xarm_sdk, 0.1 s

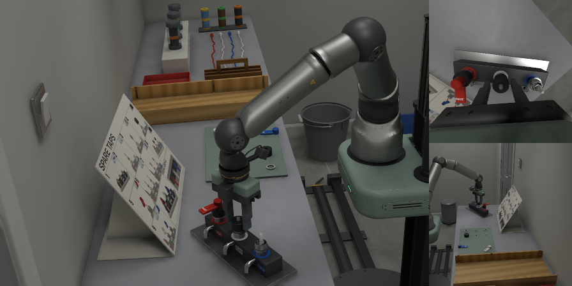R 463 357 897, 0 0 -100, -69 72 0, 45. Base. Camera 488 1516 1710, 1 -89 -46, -100 3 -8
arm.set_servo_cartesian([462.9, 357.4, 896.7, -180.0, -0.1, -136.0])
arm.set_gripper_position(347)
base.move(0.0, 0.0, 0.0)

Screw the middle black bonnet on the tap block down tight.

arm.set_servo_cartesian([462.5, 358.0, 896.7, -179.9, -0.1, -109.5])
base.move(0.0, 0.1, 0.0)
